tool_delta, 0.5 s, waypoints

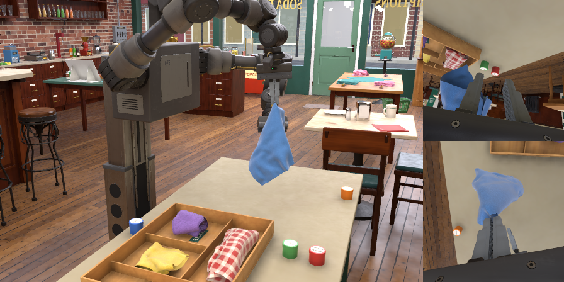R 207 236 1357, 6 100 -1, -99 6 13, 2. L 236 434 1504, 2 71 -71, 100 0 4, 30. Base. Camera 657, 0 26 96, 100 0 0

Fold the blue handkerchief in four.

R500500500500500500499 L471509514504477503498 B500500500
